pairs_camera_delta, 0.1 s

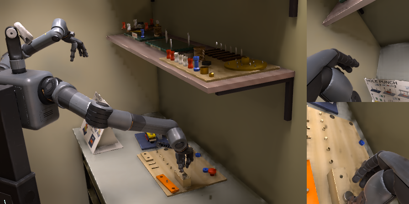R 139 304 1704, 6 94 33, 41 -33 85, 27, tips 16 25 124, 25 69 125, 6 69 125, -13 40 67. L -438 -264 2138, 7 94 33, -49 32 -81, 96, tips 17 13 122, 29 -106 123, 6 -107 125, -18 -107 121. Base. Camera 1779, -7 -94 -33

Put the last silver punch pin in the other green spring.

R: position x=+2 y=+9 z=+0 rotation rx=-0.2 ry=+0.0 rz=+0.0 grip=+1 thumb thumb_x=+0 thumb_y=+0 thumb_z=+0 index index_x=+1 index_y=+0 index_z=+0 middle middle_x=+0 middle_y=+1 middle_z=+0 ring ring_x=+0 ring_y=+0 ring_z=-1 | L: position x=+0 y=+0 z=+0 | base forward=+0 left=+0 turn_left=+0.0
